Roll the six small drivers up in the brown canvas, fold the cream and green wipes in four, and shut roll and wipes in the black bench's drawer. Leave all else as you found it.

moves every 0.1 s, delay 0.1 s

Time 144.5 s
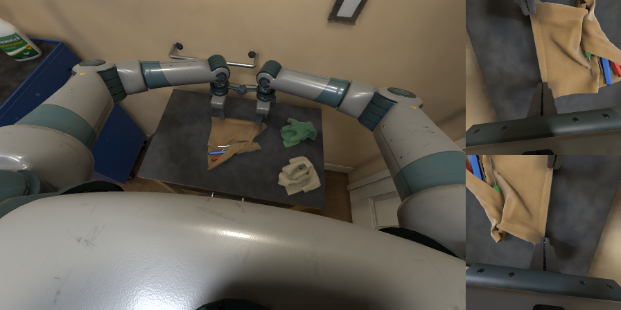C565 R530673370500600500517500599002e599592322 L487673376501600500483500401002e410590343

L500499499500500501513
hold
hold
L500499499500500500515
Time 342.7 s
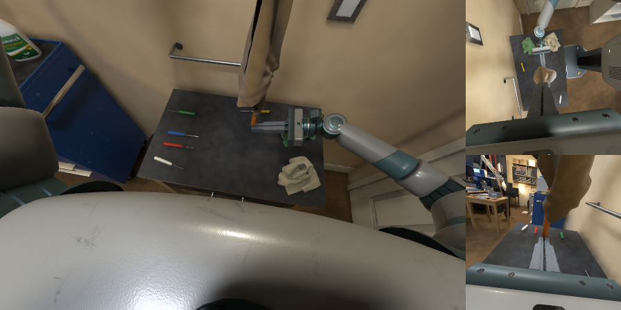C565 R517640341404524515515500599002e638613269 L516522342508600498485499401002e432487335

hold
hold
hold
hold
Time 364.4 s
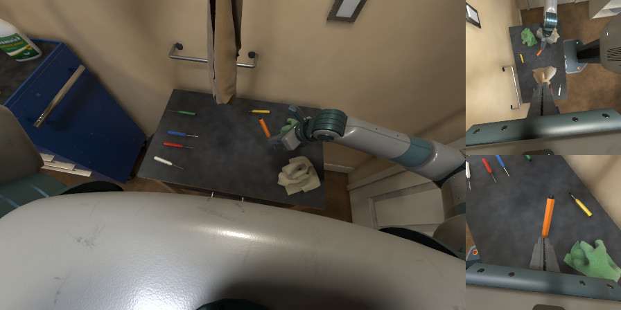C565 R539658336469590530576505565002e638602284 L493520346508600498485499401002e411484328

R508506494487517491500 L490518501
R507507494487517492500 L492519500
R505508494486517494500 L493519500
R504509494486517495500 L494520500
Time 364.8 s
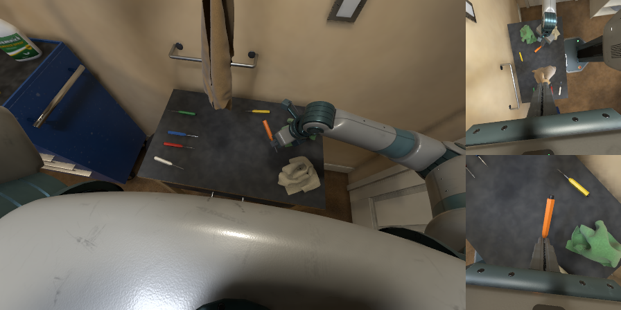C565 R541660335481596521587506550002e633603289 L490525347508600498485499401002e408487329

R504509494485517495500 L495520500e492510503
R503509494485518495500 L495520500
R503508494486518496500 L496520500
R503508493486518496500 L496520500
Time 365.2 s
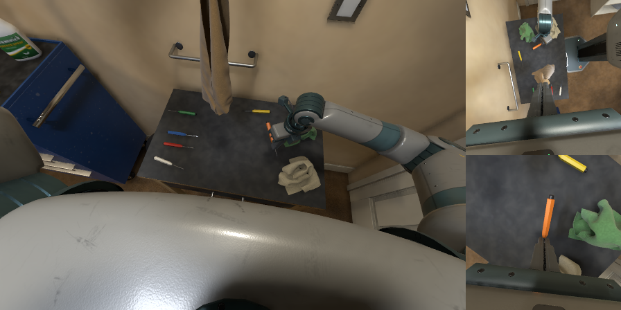C565 R543663333489599507595508529002e628605294 L489532348508600498485499401002e405490330

R503509493486517496500 L496521500
R503509493485517495500 L496521500
R502509494486517495500 L495521500
R502508494486517496500 L495520500
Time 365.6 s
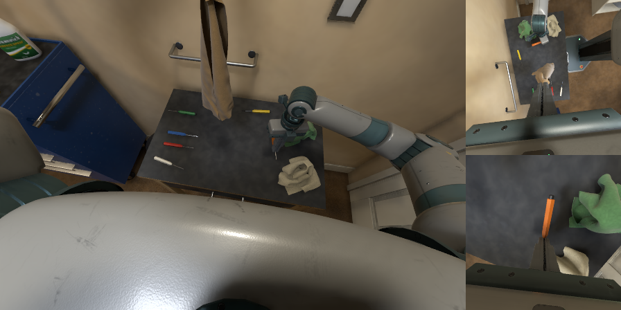C565 R544667331495599490600506505002e622607298 L487540348508600498485499401002e402495332

R502509493486517496500 L496520499e493509503
R502513494488514497500 L496520499
R501518495491511497500 L496520499
R501522497 L496520500
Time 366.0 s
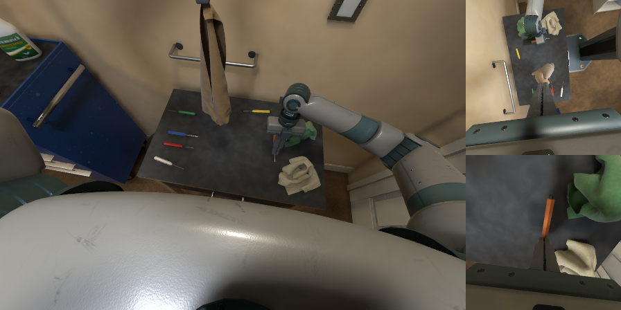C565 R545672329496597476599501488002e618610298 L486548348508600498485499401002e399498333

R500524498498503499500 L496520500
R500521499 L496516500
R500516499 L497512499
L499507499
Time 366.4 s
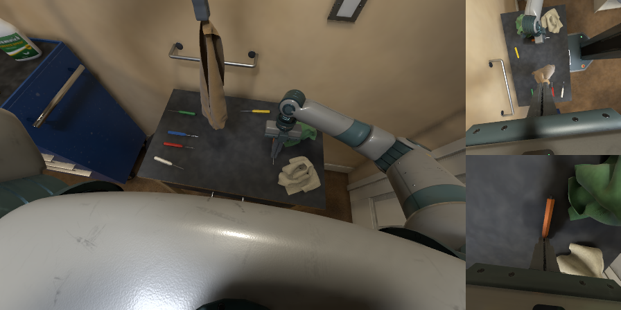C565 R545678329496597474599500485002e617613297 L485553349508600498485499401002e398501334

R500503499
L500500499
hold
hold
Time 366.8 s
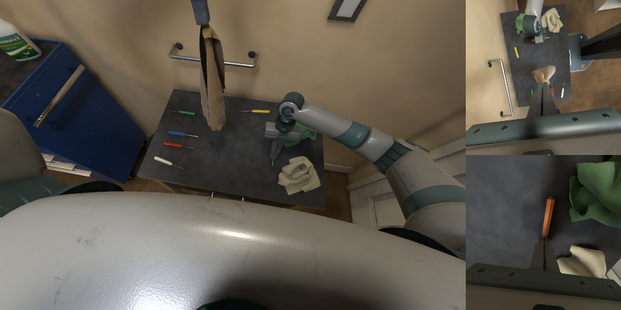C565 R544680329496597475599500485002e616613297 L485555349508600498485499401002e397502334

hold
hold
L501499498
hold
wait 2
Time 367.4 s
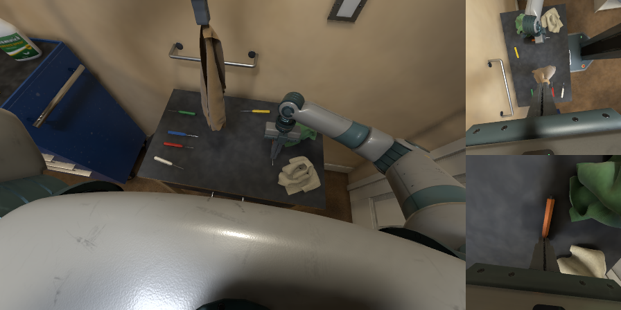C565 R545680329496597475599500485002e616613297 L485555349508600498485499401002e397502334

hold
R501500499500500500514
R501500499500500500506
R501500499500500500512
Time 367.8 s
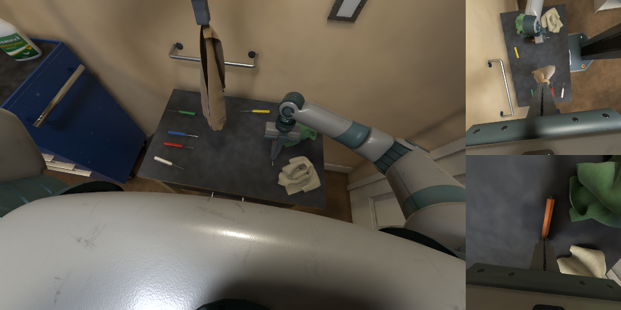C565 R545680329496597474599500485015e616613297 L485555349508600498485499401002e397502334

R501500499
R501498499500500500504
R501488499e503493504
R500475500501500500504e505488507
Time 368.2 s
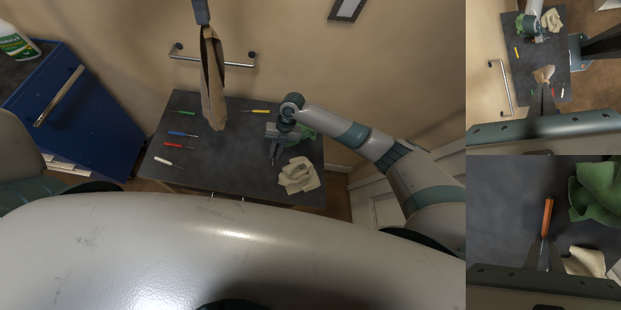C565 R545680329496597474599500485017e617613297 L485555349508600498485499401002e397502334

R500463501503497501500
R499459502505493502500
R499464503509489503500
R499472504511485504503
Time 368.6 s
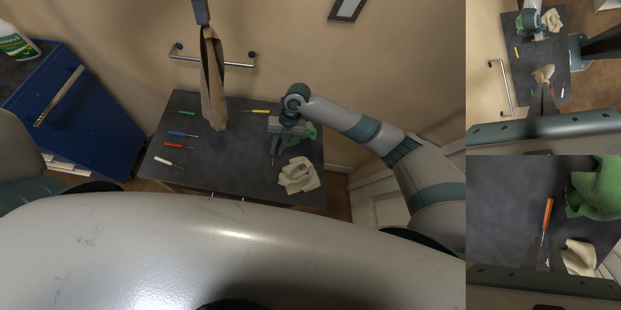C565 R545667330496598480600503491021e620607299 L485555349508600498485499401002e397502334

R499479505512483505500
R498481506513483505500
R498482506513483505500
R498482506513483505503 L500499499
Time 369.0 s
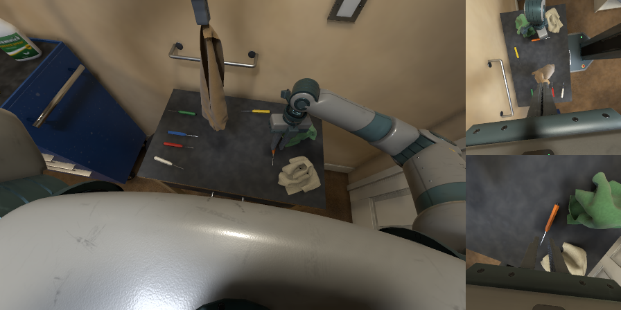C565 R544661332493599492599508509024e623605298 L485555349508600498485499401002e397502334

R498482505513482506500
R498482505514482505500
R498482505514483505500
R497482506514483505503
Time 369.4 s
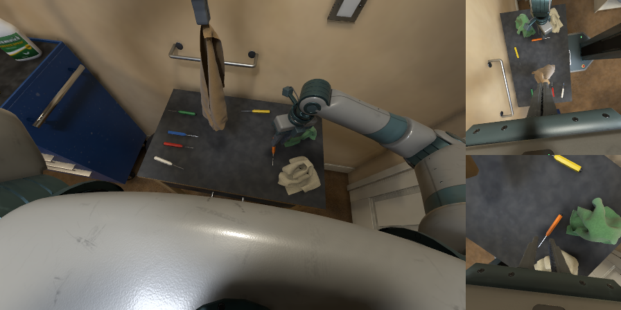C565 R544654334487599507594510534027e629601295 L485555349508600498485499401002e397502334

R497482505513483505500
R497481505513482506500
R497481505513482506500
R497481505514483506503
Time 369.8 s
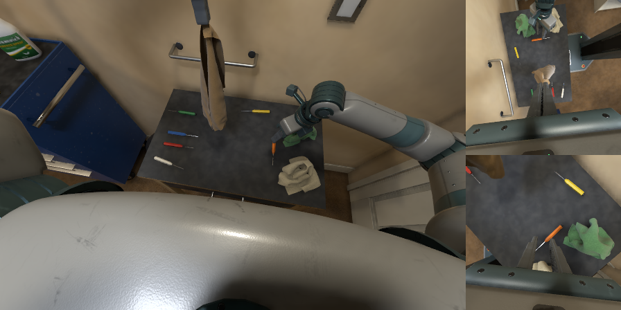C565 R543649336479596517585509551030e633599292 L485555349508600498485499401002e397502334

R496481504514483506500
R495481504513483506500
R494481504513483507500
R493481505512483508503
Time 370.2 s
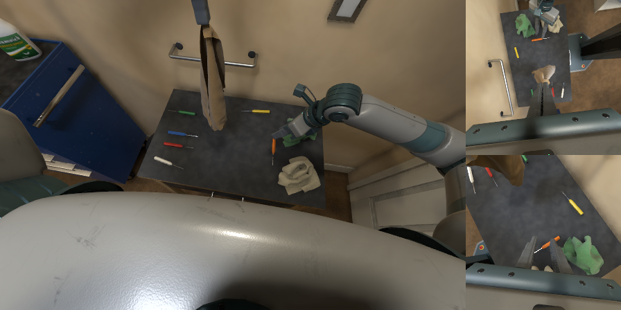C565 R541642338466590527571505570033e640595286 L485555349508600498485499401002e397502334

R492481504511483510500
R490481504510483511500
R489482503509484513500
R488482503509484514500
